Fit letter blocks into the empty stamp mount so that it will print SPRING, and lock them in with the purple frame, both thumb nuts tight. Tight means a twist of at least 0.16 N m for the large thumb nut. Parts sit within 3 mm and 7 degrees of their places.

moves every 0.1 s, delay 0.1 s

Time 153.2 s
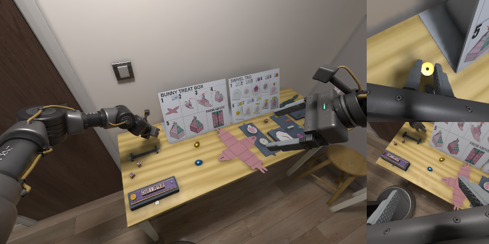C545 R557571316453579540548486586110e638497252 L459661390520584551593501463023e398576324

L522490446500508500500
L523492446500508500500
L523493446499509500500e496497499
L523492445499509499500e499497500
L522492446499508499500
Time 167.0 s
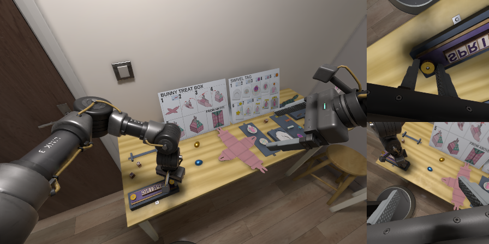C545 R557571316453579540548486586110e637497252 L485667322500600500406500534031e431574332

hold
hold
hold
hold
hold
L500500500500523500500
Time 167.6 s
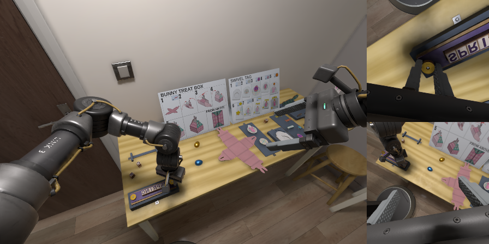C545 R557571316453579540548486586110e637497252 L485667322500600500406500534022e431574332

L500500500500546500500e504490502
L500500500500562500500
L500500500500563500500
L500500499500563500500e506486503
L500500500500563500500
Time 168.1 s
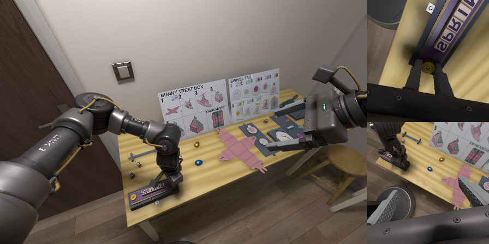C545 R557571316453579540548486586110e637497252 L485667322500600500449500586022e432571333

L500500500500564500500
L500500500500564500500
L500500500500563500500e507486502
L500500500500564500500
L500500500500564500500
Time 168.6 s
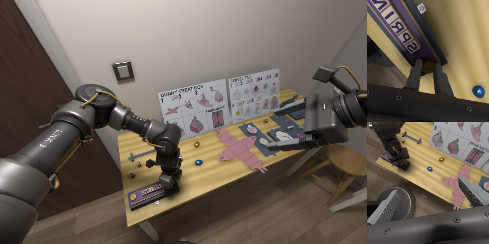C545 R557571316453579540548486586110e637497252 L485667322500600500548500588022e435565334

L500500500500564500500e508487501
L500500500500563500500
L500500500500563500500e503497500
L500500500500563500500
L500500500500563500500e501500500
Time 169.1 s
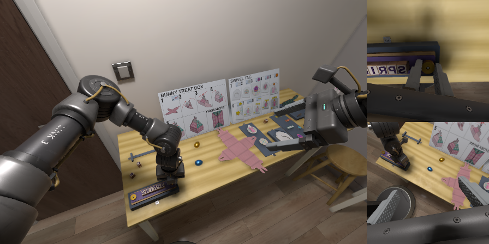C545 R557571316453579540548486586110e637497252 L485667322500600500600500502022e439560335

L500500500500563500500e501500500
L500500500500563500500
L500500500500563500500e499501500
L500500500500564500500
L500500501500564500500e497503500
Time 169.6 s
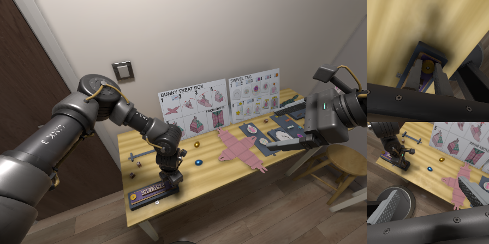C545 R557571316453579540548486586110e637497252 L485667322500600500552500415022e439559334

L501500501500564500500
L501500500500563499500e497502500
L501500500500563499500e499500500
L501500500500563500500
L501500500500564500500e499502500
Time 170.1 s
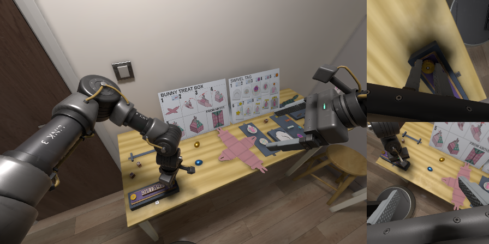C545 R557571316453579540548486586110e638497252 L485667322500600500453500412022e439559334

L501500500500563500500
L501500500500560500510
L500500500500540500508
L500500500500518500500
hold
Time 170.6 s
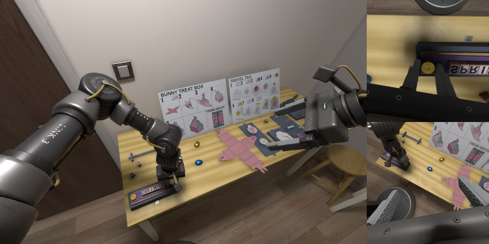C545 R557570316453579540548486586110e638497252 L485667322500600500401500488033e441558334

L500500500500497500500
L499500500500477500500
L500500500500455500500
L500500500500441499500
L500500499500437500500
